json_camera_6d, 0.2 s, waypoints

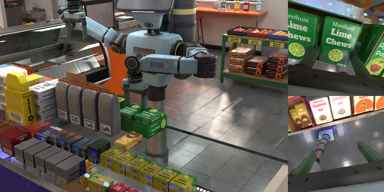R -350 -313 1893, 3 94 35, -80 -19 57, 110. L -38 45 1640, 1 93 36, -80 -21 56, 81. Camera 702, -2 -94 -35
{"right": {"position": [-0.350, -0.313, 1.893], "rotation": [-0.605, 0.295, -0.739, -0.796, -0.194, 0.574], "gripper": 0.110}, "left": {"position": [-0.038, 0.045, 1.640], "rotation": [-0.598, 0.299, -0.743, -0.801, -0.208, 0.561], "gripper": 0.081}}

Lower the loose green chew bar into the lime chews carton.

{"right": {"position": [-0.350, -0.313, 1.893], "rotation": [-0.605, 0.295, -0.739, -0.796, -0.195, 0.574], "gripper": 0.110}, "left": {"position": [-0.040, 0.054, 1.643], "rotation": [-0.601, 0.376, -0.706, -0.796, -0.201, 0.571], "gripper": 0.071}}
